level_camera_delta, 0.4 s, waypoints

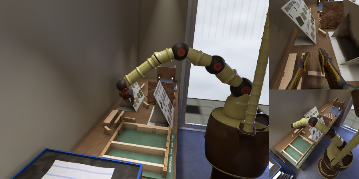R -26 534 1405, 16 66 73, 98 -1 -21, 34. Base. Camera 1506, 1 30 95, 100 -2 0

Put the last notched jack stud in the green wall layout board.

R500500500500500500500 B484557500
